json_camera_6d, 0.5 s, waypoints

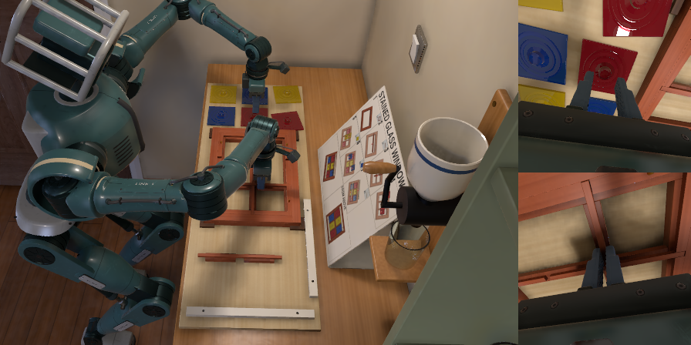R 5 29 1424, -4 67 74, -1 74 -67, 7. L -10 -216 1608, -4 67 74, -1 74 -67, 32. Base. Camera 1118, 4 -67 -74
{"right": {"position": [0.005, 0.029, 1.424], "rotation": [0.999, 0.031, 0.022, -0.008, 0.742, -0.670], "gripper": 0.007}, "left": {"position": [-0.010, -0.216, 1.608], "rotation": [0.999, 0.032, 0.023, -0.008, 0.743, -0.669], "gripper": 0.032}, "base": [0.000, 0.000, 0.000]}

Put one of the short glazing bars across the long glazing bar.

{"right": {"position": [0.005, 0.030, 1.424], "rotation": [0.999, 0.031, 0.022, -0.008, 0.744, -0.668], "gripper": 0.022}, "left": {"position": [-0.010, -0.216, 1.608], "rotation": [0.999, 0.032, 0.023, -0.008, 0.744, -0.669], "gripper": 0.032}, "base": [0.000, 0.000, 0.000]}
